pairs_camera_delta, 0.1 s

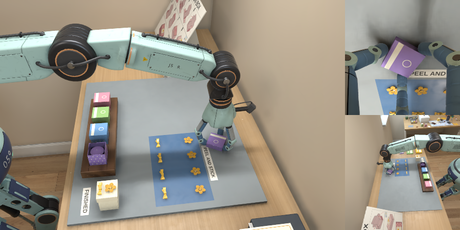R 135 74 899, 5 73 68, -40 64 -66, 54, tips 0 -33 147, 31 17 147, -33 18 147. Base. Camera 673, 1 -75 -66

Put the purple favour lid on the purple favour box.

position x=+0 y=+0 z=+0 rotation rx=+0.0 ry=+0.0 rz=+0.0 grip=-1 thumb thumb_x=+0 thumb_y=+5 thumb_z=+0 index index_x=+1 index_y=+1 index_z=-1 middle middle_x=+0 middle_y=+1 middle_z=+0 | base forward=+0 left=+0 turn_left=+0.0
